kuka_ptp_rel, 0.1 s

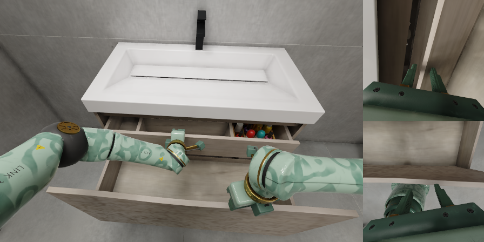R joints 63 48 -83 140 96 -117 118, 308 -167 779, 0 -1 -100, 18 -98 1, 55. L joints 77 5 -120 74 25 -72 46, 599 8 678, 81 -7 -58, -58 4 -82, 35. Torso joints 243. Base. Head 0 50. Camera 184 0 1273, 64 0 -77, 0 -100 0

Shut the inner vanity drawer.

R: PTP_REL {A1 -0.98, A2 -1.88, A3 -1.64, A4 0.05, A5 -1.93, A6 -0.58, A7 6.10}
L: PTP_REL {A1 -0.21, A2 -0.93, A3 -0.02, A4 -2.58, A5 -0.81, A6 1.33, A7 -0.47}
L: GRIP(34.4)
